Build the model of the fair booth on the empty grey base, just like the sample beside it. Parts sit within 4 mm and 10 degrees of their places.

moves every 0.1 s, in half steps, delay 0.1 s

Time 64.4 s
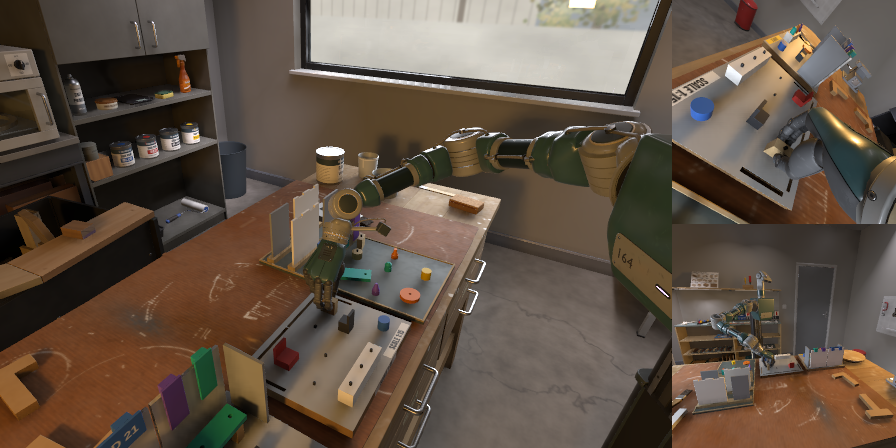C529 R497650429499600499459498409012t515534624i523561625m507560625r490543556l478541551e578577479

R500506498500498496500
Rt500512497i500495499l500501500
hold
R502504498502500500500
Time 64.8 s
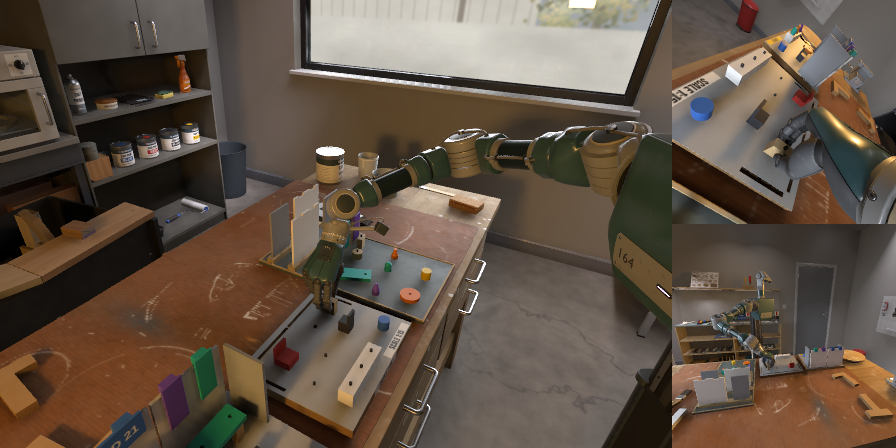C529 R497650429501600498460499408012t515534624i524561625m507559625r490543556l478542551e576577478

hold
hold
R502498498500500500500
hold
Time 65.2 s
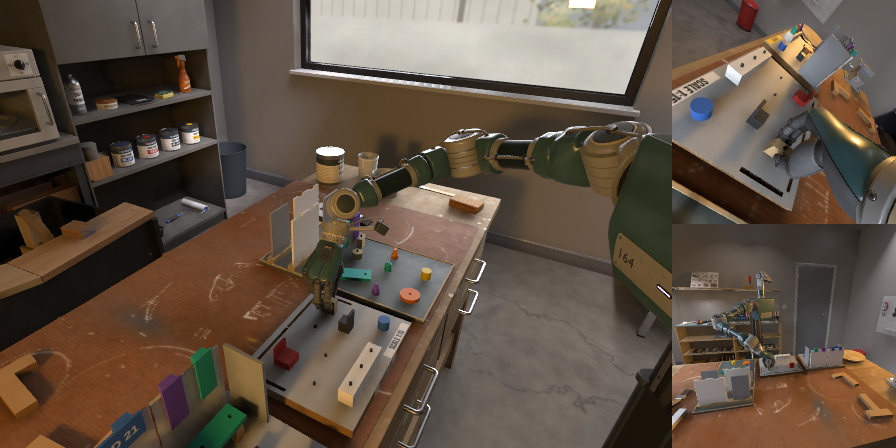C529 R497650429501600499460499408012t515534624i524561625m507559625r490543556l478542551e576577478

R502500498
hold
hold
R502498498
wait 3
Rt501510497i499496499m499495498
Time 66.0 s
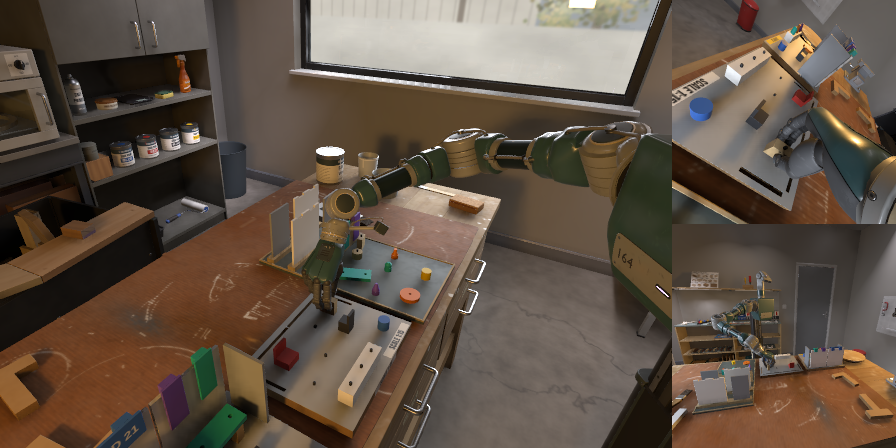C529 R497650429501600499460499408012t515534624i524561625m506560625r490543556l478542551e576577478

R504502498t500504499i500498500m500498500
R504504498t500499500i500501500m500501500
Rt500499500
R504504498t500498500i500502500m500502500
Rt500498500i500502500m500502500
Rt500495500i500505500m500505500
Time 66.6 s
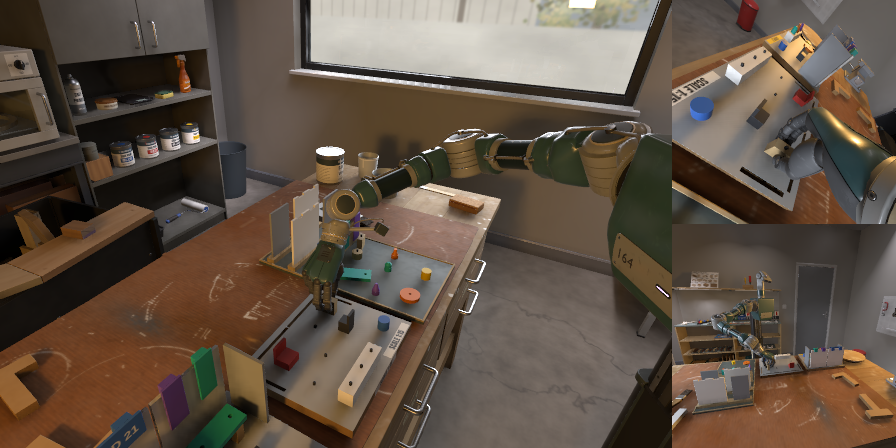C529 R497650429501600499460499408016t515531624i524563625m507562625r490543556l478542551e577577478

R502498498t500492500i500508500m500508500r500499502l500500503
Rm500507500r500498506l501498505
Rr500498504l501497506
Rr500498506l500499503
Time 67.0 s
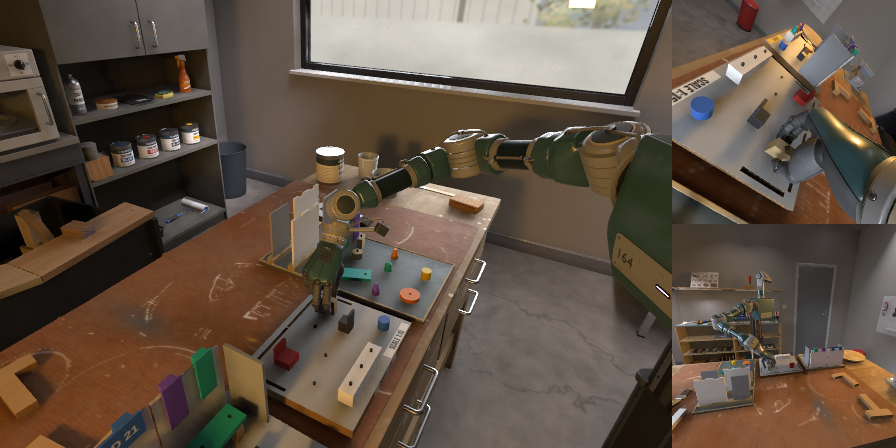C529 R497650429501600499460499408031t515524624i524570625m507570625r490541560l478541555e577577478

Rr500499505l500500502
Rl500500502
hold
Rr500500501
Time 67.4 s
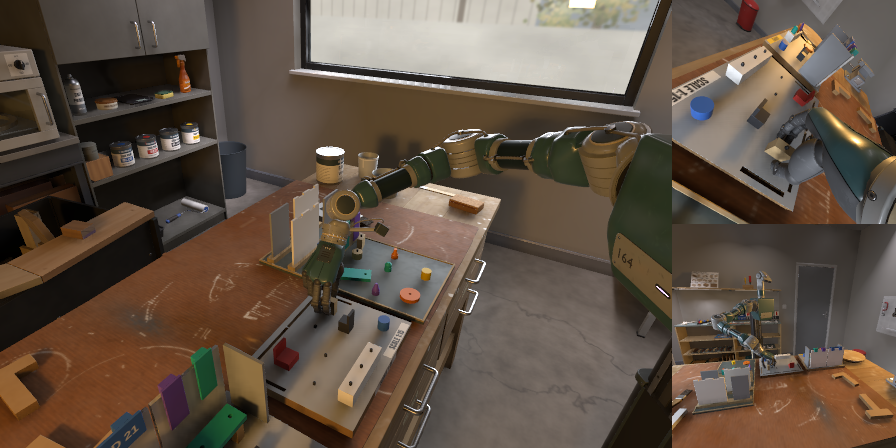C529 R497650429501600499460499408033t515523624i524571625m507570625r490540566l479540559e577577478

Rl501500501
hold
R502496498l501499501
R502494498
R502482498
R504466500
R513450511500508500500
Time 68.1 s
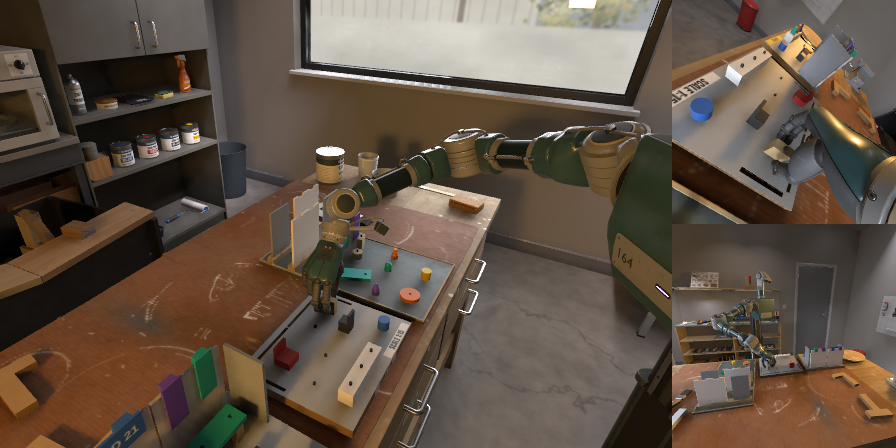C529 R497648429501600499460499408033t515523624i524571625m507570625r490540566l479539560e577576479

R524442524500520500500
R544454547500536500500
R559476566500550500500
R568494577500558500500
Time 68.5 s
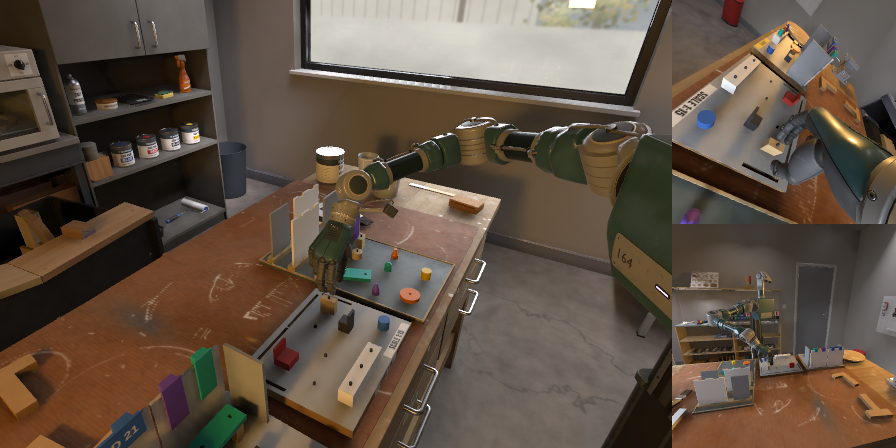C529 R502639435500600499447499415033t515523624i524571625m507570625r490540566l479539560e586570484

R568502577500560500500
R568510577500560500500
R568514575500560500500
R568520575500560498500
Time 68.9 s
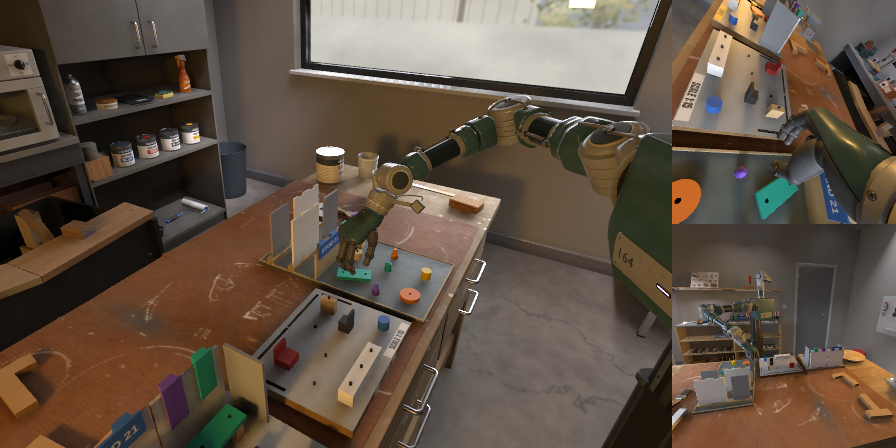C529 R518639454500600499413499451033t515523624i524571625m507570625r490540566l479539560e611556491

R566524573502558498500
R561528567502556500500
R557526562500552500500e544482499
R546520549500542500500e532492497
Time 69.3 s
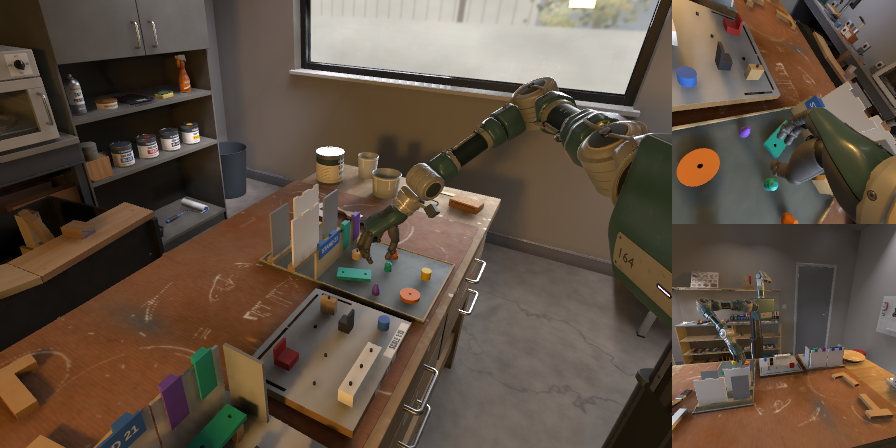C529 R531645470500600500400500491033t515523624i524571625m507570625r490540566l479539560e622549491

R529512534502530500500e518494499
R515508515502516500500e506498500
R506504504e502500500
Re500502500
